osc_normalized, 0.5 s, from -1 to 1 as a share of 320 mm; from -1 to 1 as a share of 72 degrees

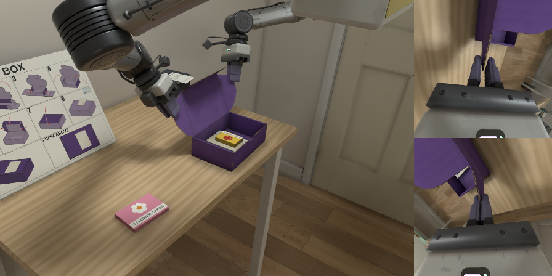R 364 -115 965, -22 37 -90, 86 -37 -36, 1. L 368 186 956, -34 -43 -84, -92 -4 39, 12. Base. Camera -238 873 1408, 50 -71 -51, -80 -60 5

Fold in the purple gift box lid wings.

[-0.008, 0.001, 0.003, -0.009, -0.006, -0.017, 0.93, -0.008, -0.001, 0.003, 0.009, -0.006, 0.025, 1.00, 0.000, 0.000, 0.000]
